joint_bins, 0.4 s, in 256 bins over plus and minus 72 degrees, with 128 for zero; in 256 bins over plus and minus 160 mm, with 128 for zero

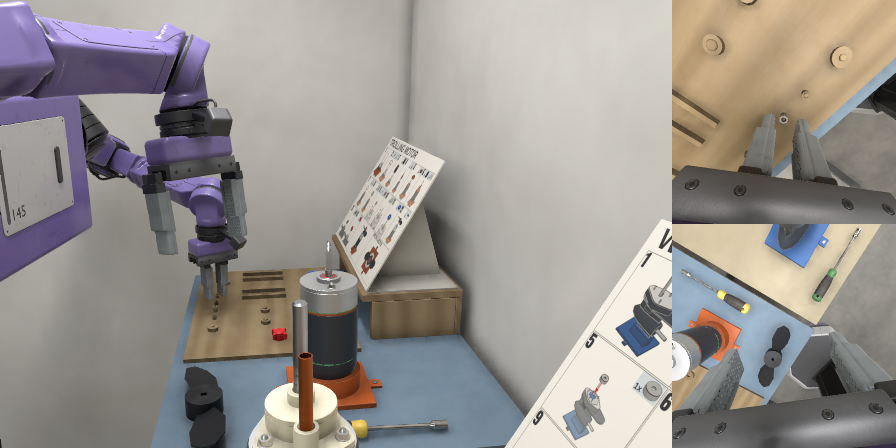R joints 123 46 77 121 -37 -113 -31, 413 -146 335, 13 -11 -98, -63 -77 0, 94. L joints 129 113 24 136 30 97 -45, 294 355 59, 0 -1 -100, -76 -65 0, 22. Torso joints 746. Base. Camera 598 -827 535, -3 97 -26, 100 3 0

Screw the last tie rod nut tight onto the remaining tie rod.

128 128 128 128 128 128 128 255 128 128 127 127 128 127 128 60 128 128 128 128
